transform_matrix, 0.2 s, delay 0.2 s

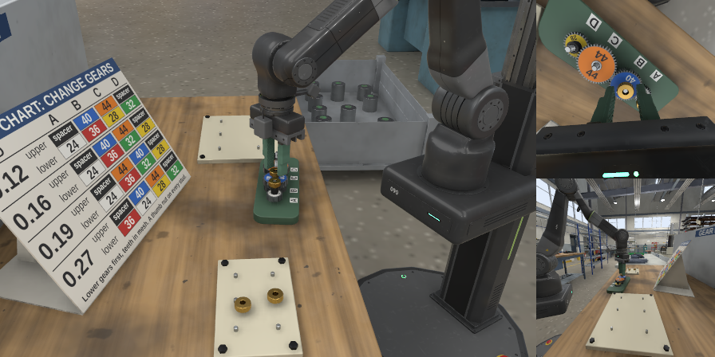R 502 -90 76, 0 0 -100, -20 98 0, 29. Camera 924 622 529, -43 -75 -50, -87 49 0
matrix: -0.979 -0.202 0.003 0.502 -0.202 0.979 0.001 -0.090 -0.004 0.001 -1.000 0.076; gripper: 0.029

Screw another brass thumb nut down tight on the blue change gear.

matrix: -0.514 -0.857 -0.002 0.502 -0.857 0.514 -0.003 -0.090 0.004 0.000 -1.000 0.067; gripper: 0.015
